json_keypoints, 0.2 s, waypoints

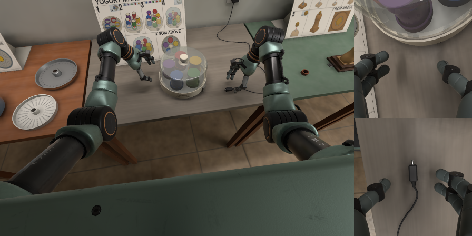R 577 -332 52, -1 23 -97, 100 5 0, 66, tips 0 -43 145, 12 41 147, -12 41 147. L 687 53 69, 20 -46 -87, -94 15 -29, 72, tips 0 45 146, 12 -43 147, -12 -44 146. Base. Camera 119 -9 638, 46 -6 -89, -12 -99 0
{"right": {"points": [578.4, -359.5, 169.4, 533.8, -334.3, 52.5, 620.2, -330.4, 52.4], "thumb": [0.0, -42.6, 145.2], "index": [11.5, 41.3, 146.9], "middle": [-11.5, 40.7, 147.0]}, "left": {"points": [663.8, 108.5, 173.3, 644.1, 60.3, 56.0, 730.5, 46.2, 83.0], "thumb": [0.0, 45.1, 145.5], "index": [11.5, -43.4, 146.6], "middle": [-11.5, -43.8, 146.4]}, "base": [0.0, 0.0, 0.000]}

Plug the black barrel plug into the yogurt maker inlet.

{"right": {"points": [578.1, -356.0, 151.0, 543.7, -330.3, 34.2, 609.6, -327.4, 34.1], "thumb": [0.0, -30.6, 146.2], "index": [11.5, 29.3, 146.9], "middle": [-11.5, 28.7, 147.0]}, "left": {"points": [663.9, 108.5, 173.4, 644.0, 60.3, 56.0, 730.7, 46.2, 83.1], "thumb": [0.0, 45.4, 145.5], "index": [11.5, -43.8, 146.6], "middle": [-11.5, -44.3, 146.4]}, "base": [0.1, 0.0, 0.000]}
